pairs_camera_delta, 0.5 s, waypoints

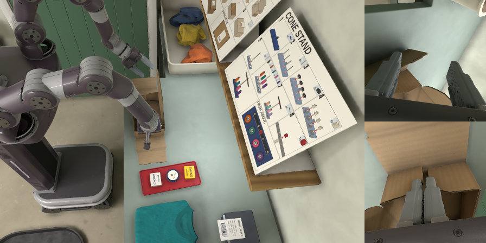R -145 46 1176, -9 26 96, -99 10 -12, 7. L -179 -256 1326, 68 53 50, 73 -46 -51, 66. Base. Camera 1075, 7 -55 -83

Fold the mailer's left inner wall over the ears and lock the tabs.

R: position x=-3 y=+5 z=+10 rotation rx=-0.7 ry=-0.6 rz=+0.4 grip=+3 | L: position x=-8 y=-6 z=+59 rotation rx=-10.2 ry=-2.8 rz=-4.3 grip=+1 | base forward=+0 left=+0 turn_left=+0.0
